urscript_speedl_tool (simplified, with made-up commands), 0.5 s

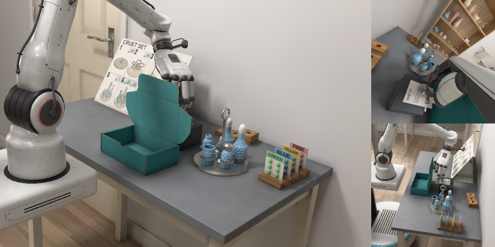R 3 452 1364, -3 100 -9, 56 -6 -83, 32, tips 21 40 177, 34 93 178, 9 93 178, -14 57 94, -30 55 85. Base. Camera 1388, 3 35 94, 100 -8 0

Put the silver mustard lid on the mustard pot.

speedl(in_tool([0.007, 0.002, 0.016, 0.00, 0.00, 0.00]), a=5)
rq_move(195)
set_thumb([0.000, 0.000, 0.000])
set_index([0.000, 0.000, 0.000])
set_middle([0.000, 0.000, 0.000])
set_ring([0.000, 0.000, 0.000])
set_little([0.000, 0.000, 0.000])
set_base([0.000, 0.000, 0.000])
